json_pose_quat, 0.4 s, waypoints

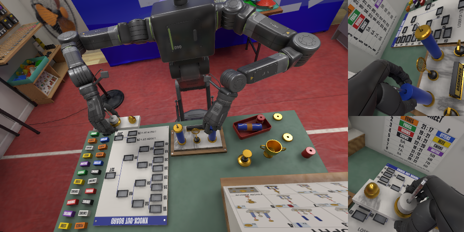R 449 -325 1114, 0 30 -95, 100 0 0, 50, tips 14 14 124, 20 79 125, 4 79 125, -12 79 122, -28 78 109. L 450 76 1012, 1 2 -100, -71 71 1, 27, tips 16 -24 124, 24 -66 126, 6 -66 126, -10 -43 56, -22 -42 50. Base. Camera 831 22 1641, -59 -15 -80, 0 98 -18
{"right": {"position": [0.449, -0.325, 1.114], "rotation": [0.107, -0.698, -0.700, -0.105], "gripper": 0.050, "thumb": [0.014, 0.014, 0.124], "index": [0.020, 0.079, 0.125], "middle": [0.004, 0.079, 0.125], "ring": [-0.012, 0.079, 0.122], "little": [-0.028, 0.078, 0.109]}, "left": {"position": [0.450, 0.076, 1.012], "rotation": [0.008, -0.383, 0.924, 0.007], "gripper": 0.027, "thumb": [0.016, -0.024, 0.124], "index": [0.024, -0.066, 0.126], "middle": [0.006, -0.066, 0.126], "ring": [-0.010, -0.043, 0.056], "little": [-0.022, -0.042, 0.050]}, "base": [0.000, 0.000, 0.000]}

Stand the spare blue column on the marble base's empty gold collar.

{"right": {"position": [0.449, -0.325, 1.116], "gripper": 0.035, "thumb": [0.015, 0.056, 0.110], "index": [0.020, 0.057, 0.120], "middle": [0.005, 0.067, 0.123], "ring": [-0.012, 0.073, 0.121], "little": [-0.027, 0.075, 0.109]}, "left": {"position": [0.449, 0.076, 1.013], "gripper": 0.037, "thumb": [0.016, -0.018, 0.124], "index": [0.024, -0.073, 0.125], "middle": [0.006, -0.074, 0.125], "ring": [-0.011, -0.043, 0.058], "little": [-0.021, -0.041, 0.051]}}
